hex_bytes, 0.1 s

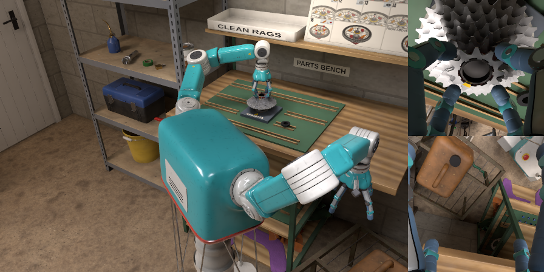R 377 822 850, 0 100 0, -44 0 90, 126, tips 0 -73 123, 72 0 123, 0 72 123, -72 0 123. L 208 847 1619, -1 100 -2, 77 2 64, 51, tips 0 32 123, 32 0 123, 0 -32 124, -32 0 123. Base. Camera 1824, -4 55 83, 100 7 0

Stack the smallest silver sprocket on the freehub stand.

800800800800800800000800800800800800800800800800800800800800800800800800800B66800800800800800800800800800800800800800800800
